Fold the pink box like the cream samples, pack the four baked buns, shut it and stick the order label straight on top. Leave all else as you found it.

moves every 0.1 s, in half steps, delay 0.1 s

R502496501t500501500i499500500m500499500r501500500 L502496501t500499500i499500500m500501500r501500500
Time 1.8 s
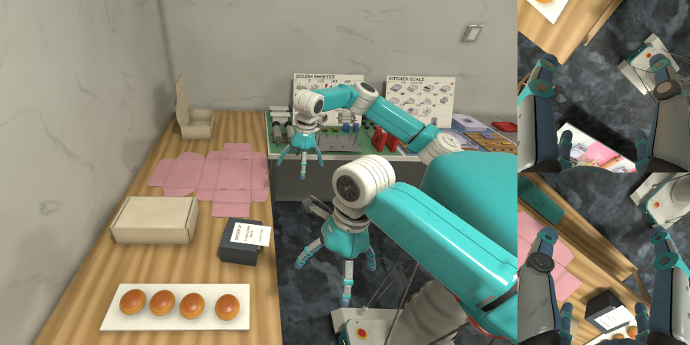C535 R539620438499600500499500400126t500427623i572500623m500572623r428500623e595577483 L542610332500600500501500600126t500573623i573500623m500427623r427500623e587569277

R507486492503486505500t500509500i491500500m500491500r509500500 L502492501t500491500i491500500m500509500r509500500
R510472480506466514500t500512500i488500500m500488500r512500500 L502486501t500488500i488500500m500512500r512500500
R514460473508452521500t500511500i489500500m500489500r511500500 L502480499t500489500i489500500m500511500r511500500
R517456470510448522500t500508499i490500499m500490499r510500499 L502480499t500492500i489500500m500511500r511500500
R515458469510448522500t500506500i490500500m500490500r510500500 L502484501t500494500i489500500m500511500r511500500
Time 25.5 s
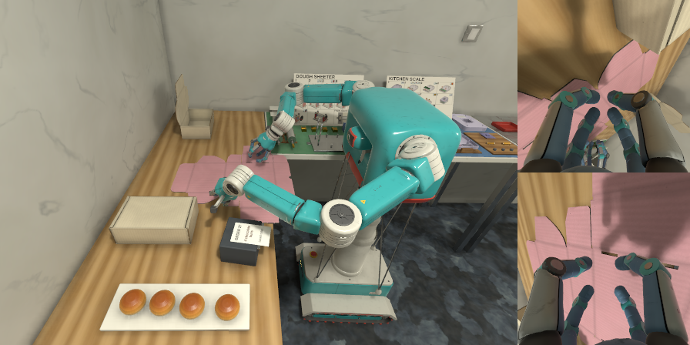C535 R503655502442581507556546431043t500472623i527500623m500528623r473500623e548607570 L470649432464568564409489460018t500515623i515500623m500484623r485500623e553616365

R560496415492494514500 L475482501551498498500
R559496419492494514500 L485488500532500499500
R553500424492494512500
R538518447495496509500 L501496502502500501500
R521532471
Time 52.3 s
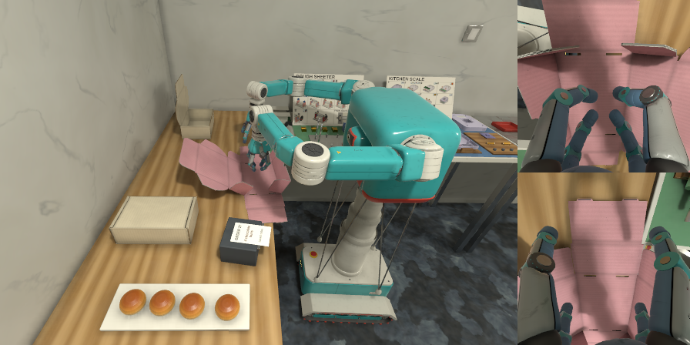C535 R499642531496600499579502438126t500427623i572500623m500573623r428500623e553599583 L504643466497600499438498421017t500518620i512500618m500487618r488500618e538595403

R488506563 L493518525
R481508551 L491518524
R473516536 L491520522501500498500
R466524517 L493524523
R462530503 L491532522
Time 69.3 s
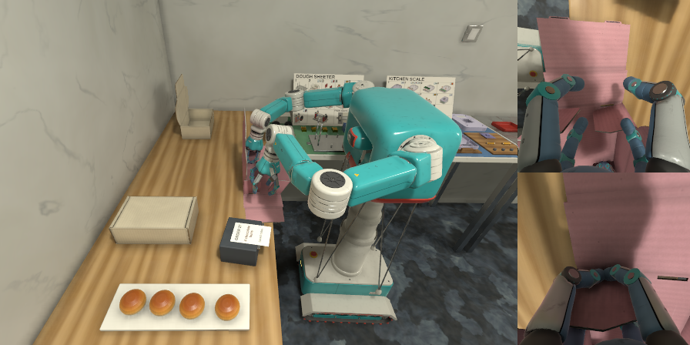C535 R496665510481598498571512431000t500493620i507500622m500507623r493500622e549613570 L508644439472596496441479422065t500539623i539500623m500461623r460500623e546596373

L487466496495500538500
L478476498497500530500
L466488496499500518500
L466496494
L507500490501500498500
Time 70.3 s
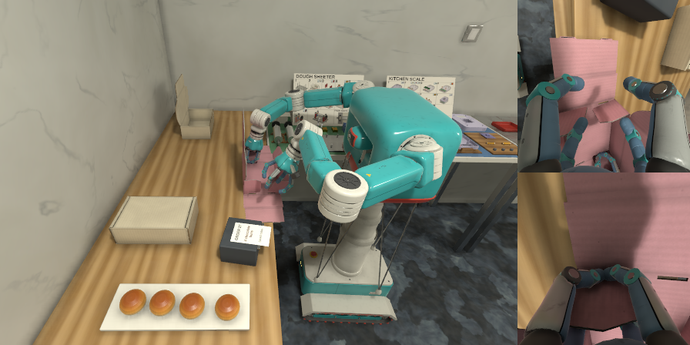C535 R496665510481598498571512431000t500493620i507500622m500507623r493500622e549613569 L521639432454589494448467421065t500539623i539500623m500461623r461500623e551593363

L544548448501478502500
L534562441500472506500
L529570436500470508500
L526564439500472506500
L518538461501482504500
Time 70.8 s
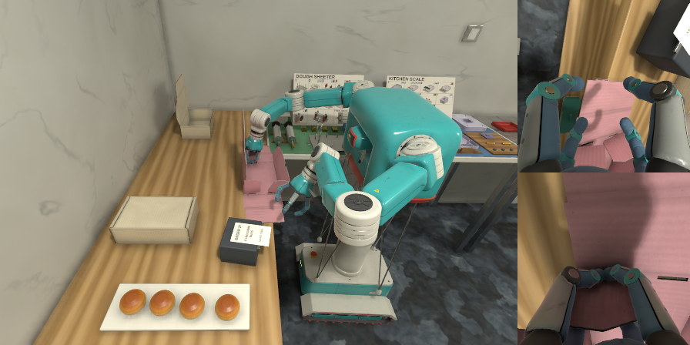C535 R496665510481598498571512431000t500493620i507500622m500507623r493500622e549613570 L531655416452586483470466411065t500539623i539500623m500461623r461500623e559602353

hold
L498500501
hold
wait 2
R502526501 L498500499
R502528501e502504492 L498502499e500492500
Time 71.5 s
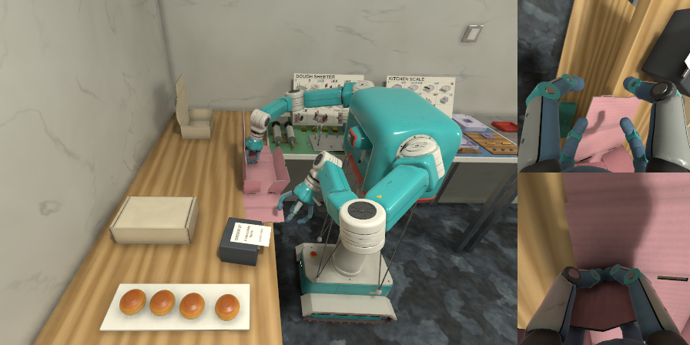C535 R496665510481598498571512431000t500493620i507500622m500507623r493500622e549613569 L532657415452586482472465410065t500539623i539500623m500461623r461500623e560603352

Re505498491 Le501488502
Re507496490 Le503486503
Re508496488 Le503488503
Re508494488 L498500501e505488504
R501526502e508494488 Le505488504
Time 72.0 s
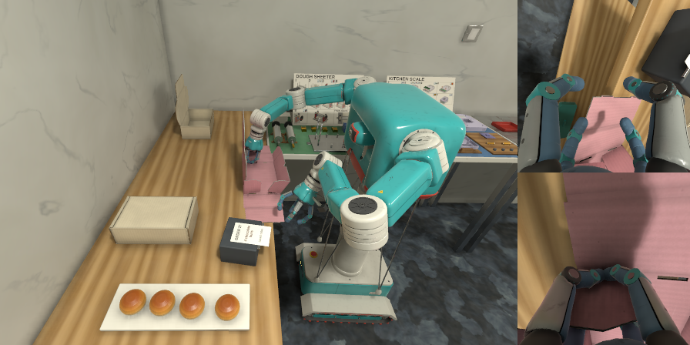C535 R496665510481598498571512431000t500493620i507500622m500507623r493500622e550609568 L532657415452586482473465410065t500539623i539500623m500461623r461500623e561599353

Re507498490 Le504490501
R501524502 L498498499
Re502508492 Le502496501
hold
hold
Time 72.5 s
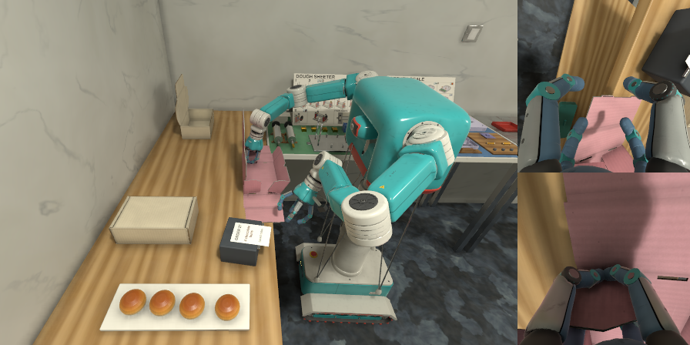C535 R495665510481598498571512431000t500493620i507500622m500507623r493500622e551607567 L532657415452586482472465410065t500539623i539500623m500461623r461500623e561597353

hold
L498502499
R502522501 L495520494500502506500
R502518501 L491540489498504514500
R502514501 L489548486499504518500
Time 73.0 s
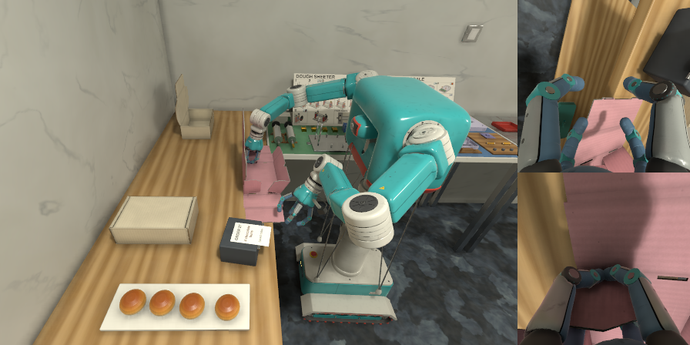C535 R495665510481598498571512431000t500493620i507500622m500507623r493500622e551607567 L531661413447583482473464411065t500539623i539500623m500461623r461500623e563600353

R502510501 L489544488499504516500
R502508501 L484526491499504510500
R502504501 L476508495
L473498498
L475498499
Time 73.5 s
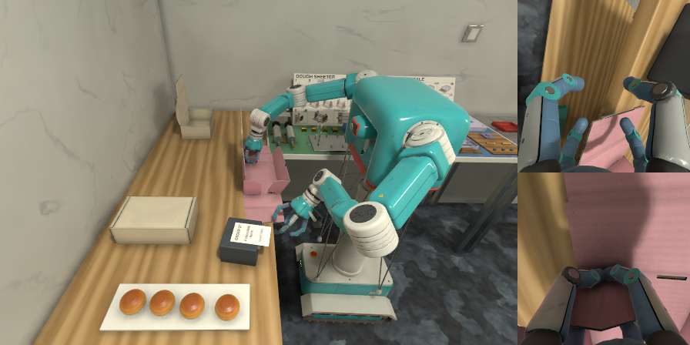C535 R495665510482598498571512431000t500493620i507500622m500507623r493500622e551606567 L526668411440578483474461412065t500539623i539500623m500461623r461500623e565604352

L485498500
hold
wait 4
L502498501
L504498499
hold
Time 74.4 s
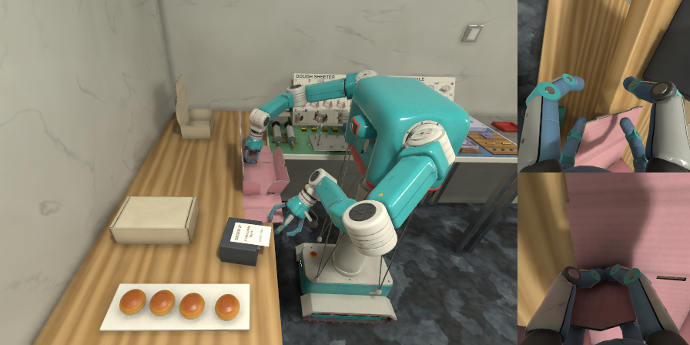C535 R495665510482598498572512431000t500493620i507500622m500507623r493500622e551606567 L524668411440579483473461412065t500539623i539500623m500461623r461500623e564603352

hold
hold
R504512501 L498498499499500504500
R504518501 L496498499500502506500t500504500i504500500m500496500r496500500
R504522501 L494496498502504507500i505500500
R502524501 L495490496505504506500m500496500
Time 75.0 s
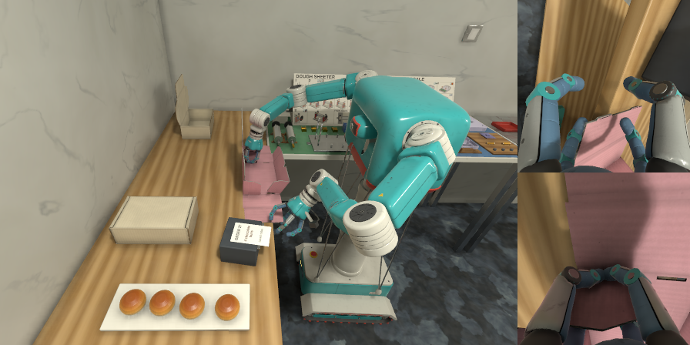C535 R495665510481598498571512431000t500493620i507500622m500507623r493500622e551607567 L524668411438577484474460412068t500541623i540500623m500460623r459500623e565603351

L493478496509508505500
L491464495516514503500t500504500i504500500m500496500r496500500
L488458497518518501500t500506500i506500500m500492500r494500500
L490456499519518499500m500492500r494500500
R504522501 L489456503519516499500
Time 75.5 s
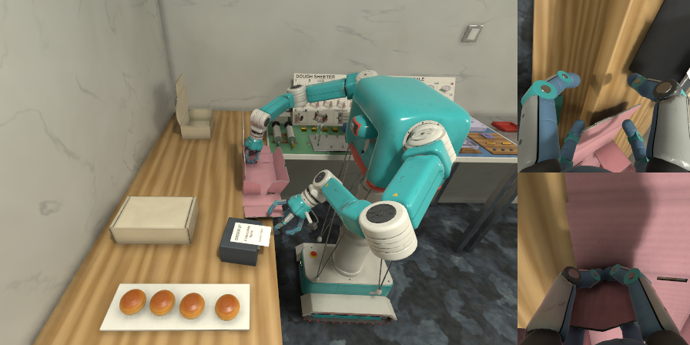C535 R495665510481598498571512431000t500493620i507500622m500507623r493500622e551607567 L522660410435576500465470411082t500547623i547500624m500452623r454500623e572594343

R504518501 L490460507520514497500t500504500i504500500m500494499r496500500
R504514501 L490460512518514497500t500507500i507500500m500491499r493500500
R502508501 L489460516518514497500m500491499
R502504501 L489460522515514498500m500493499
R504502501 L489462530515514500500
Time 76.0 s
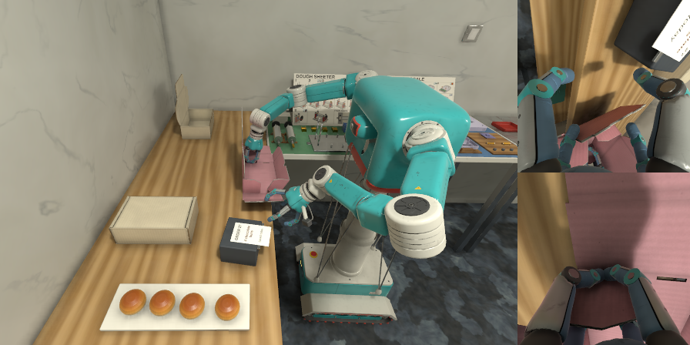C535 R495665510481598498571512431000t500493620i507500622m500507623r493500622e551607568 L520650414438575521453486413099t500555624i554500624m500442623r446500623e578585339

R504502501 L489462536515512500500
L491464539513512500500t500503500i503500500m500496500r496500500
L502480542510510501500t500508500i508500500m500491500r492500500
L514496544508506502500m500491500r492500500
L526512545505504506500e478534517
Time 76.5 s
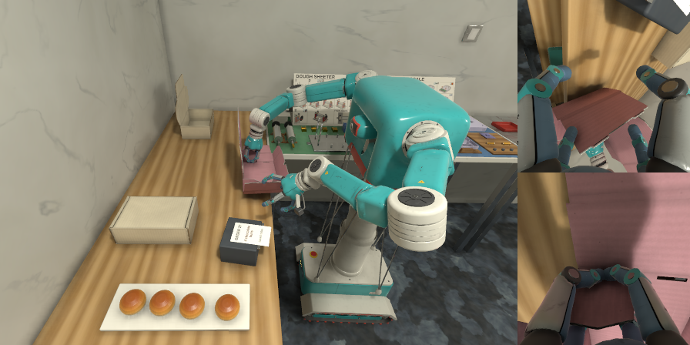C535 R495665510482598498572511431000t500493620i507500622m500507623r493500622e551606568 L519642424441572536444495418111t500560624i560500624m500435623r440500623e575584340

L534524549504502507500e475548520
L537530550502502509500m500499500e474560524
R502506499 L538530549502500509500m500501500e475564528
R502512499 L535530550502500507500m500501500r505500502
R502518499 L531530551503500503500m500501500r512500504
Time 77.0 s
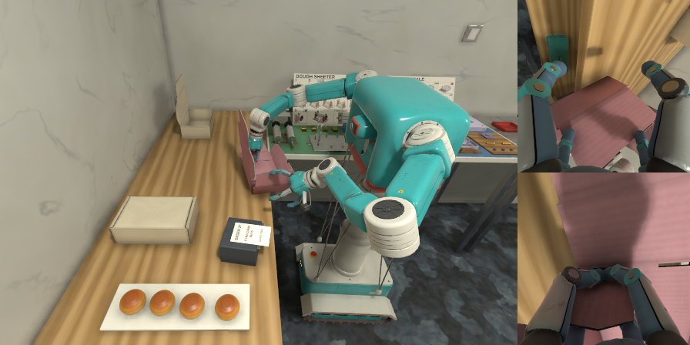C535 R495665510482598498572512431000t500493620i507500622m500507623r493500622e551606567 L527648437436566539443493418116t500563623i563500624m500434623r425500619e569599347

R504518499 L519526549504496499500m500501500r519500506
R504518499 L504522545504492495500t500498500i499500500m500502500r515500507
R504518501 L480516532t500494501i491500501m500509501r526500510
L462514516494500492500m500508502r527500511
L448510506492502491500r528500511
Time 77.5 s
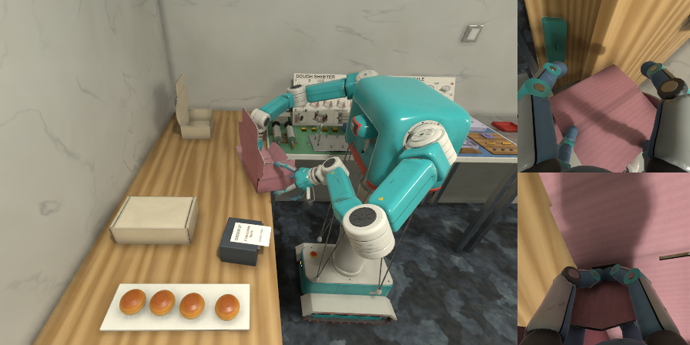C535 R495665510481598498571512431000t500493620i507500622m500507623r493500622e551607567 L528651448434562542444497417104t500560624i559500624m500443624r412500614e563607354

L447510503491500489500m500502501
L459510505491502487500
L469510512489506486500r529500512
L477510516489506486500
L480512517489504486500
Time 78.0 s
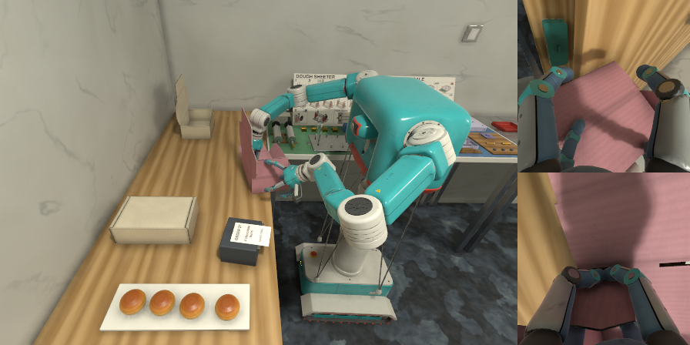C535 R495665511480598499571513431001t500493620i507500622m500507623r493500622e551607568 L521650450440567543438495422087t500557624i554500625m500456625r411500613e559600357

R508518494 L484512518490504485500
L488504521491506487500t500494499i493500499m500497499r525500505
L492500521495504490500t500492499i491500499m500499499r518500501
L491502518495502490500t500492499i489500499m500502499r516500500
L492504514t500491499i488500499m500505499r517500500
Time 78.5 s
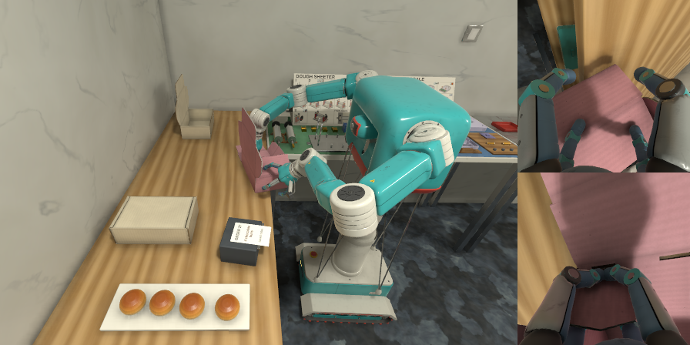C535 R495665511481598499571513430001t500493620i507500622m500507623r493500622e551607568 L520652453450575543432496427080t500551624i548500624m500458623r443500624e555596361

L493502510t500489499i487500498m500508499r518500499
Lt500488498i487500497m500510498r519500498
Lt500504500i509500500m500489501r501500499
Lm500483501r496500500
Lm500479502r492500501
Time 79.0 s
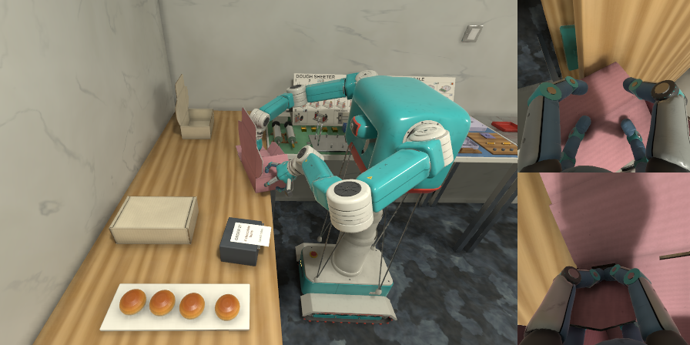C535 R495665511481598499571513430001t500493620i507500622m500507623r493500622e551607568 L519652454451576542432497427063t500542623i538500622m500466622r458500622e554596362

L496504505497500497500m500479500r492500501
R510520495 L497506512495504494500m500481500r492500501
R510524495 L496508515495504490500t500495500i495500500m500497501r501500501
L497510516491502489500m500500501r502500501
R510526493 L496514515489500488500t500495500m500501501r503500501
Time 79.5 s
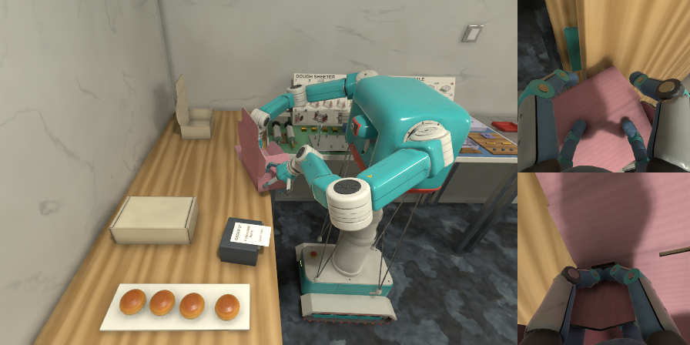C535 R495665511480598499571514431001t500493620i507500622m500507623r493500622e551607568 L519652455455579541430498428074t500546623i545500623m500458622r455500622e553594364

L498518514487500488500t500494500i492500500m500508500r510500500
L499518512485500487500t500487498i481500497m500518497r523500497
L499520510483498487500t500477494i468500490m500530490r538500490
L503522505483498487500t500471489i462500482m500536482r547500481
L509528498482496482500t500504502i508500503m500489504r507500502
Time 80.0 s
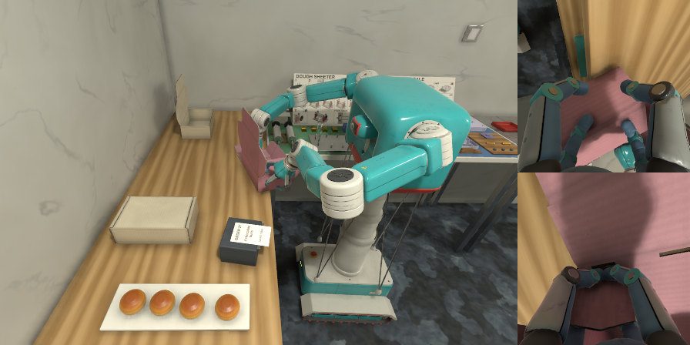C535 R495665511480598498571514431001t500493620i507500622m500507623r493500622e551607568 L519652457460585534430496428030t500526620i520500618m500482617r461500621e549591369

L514534496481496480500i520500508r504500503
L514538494479496479500r500500505
L511538497479498479500t500499502i504500503m500495503r506500505
L509538498479498479500t500496501r511500504
L509540498479498479500t500495500i495500500r511500503
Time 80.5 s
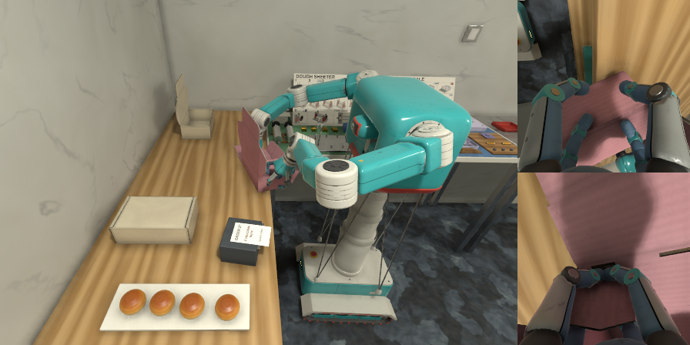C535 R495665511479598498571514431001t500493620i507500622m500507623r493500622e551607568 L521652456467591524433495426046t500531623i531500623m500471623r459500620e547588374

L509542496478498481500t500497500
L510544495478498481500
L510544493479498479500m500501500r505500504
L512550493477500479500t500493497i489500496m500511496r511500502
L516558494475500478500t500484493i476500489m500524489r526500498
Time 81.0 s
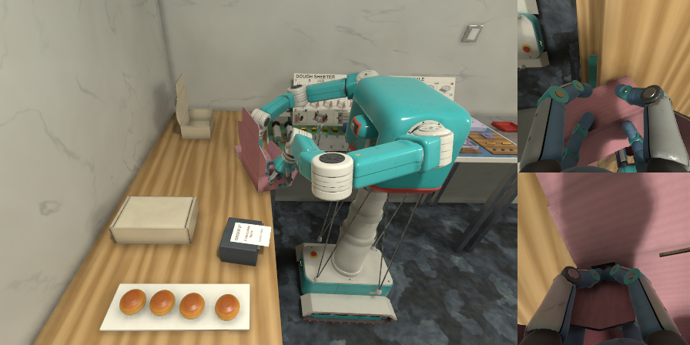C535 R495665511479598498571514431001t500493620i507500622m500507623r493500622e551607568 L521652456471594515435492424039t500526623i527500623m500474623r456500619e545587378

L522570496474498476500t500476487i466500480m500533480r540500491
R496502501500500500500 L496500501500500500500t500479487i471500480m500529480r544500489
L496500499502502501500t500490494i486500490m500514490r536500496
Lt500507504i502500502m500497502r516500501
Lt500519508i519500508m500480509r487500510
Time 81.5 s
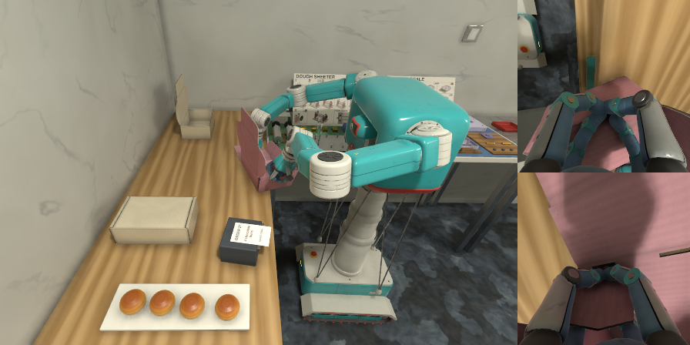C535 R494665511478598499570515430001t500493620i507500622m500507623r493500622e551607568 L521652456469594515437491423000t500507614i506500614m500495613r489500612e545586378

Lt500521508i523500509m500475510r483500510
L501508498m500474508r481500509
Li510500503m500486503r484500506
Lt500502501m500496501r484500505
Lm500501500r484500504
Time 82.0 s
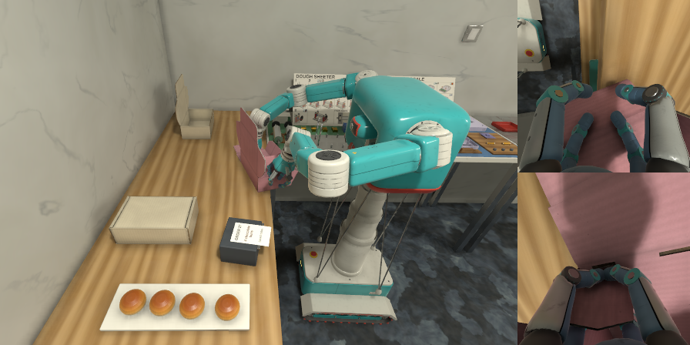C535 R494665511478598499570514430001t500493620i507500622m500507623r493500622e551606568 L521653456471595512436490424046t500528623i528500623m500469623r478500621e544586379

Lm500502500r484500504
Lm500502500r483500504
hold
Lr483500503
Lr483500503
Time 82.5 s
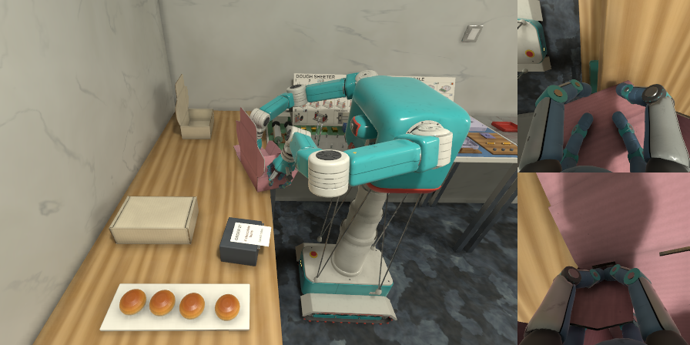C535 R494665512478598499570515430001t500493620i507500622m500507623r493500622e551606568 L521653456471595512436490424044t500529623i528500623m500472623r475500623e544586379

Lr482500503
hold
Lr482500502
Lr482500502
Lr482500502
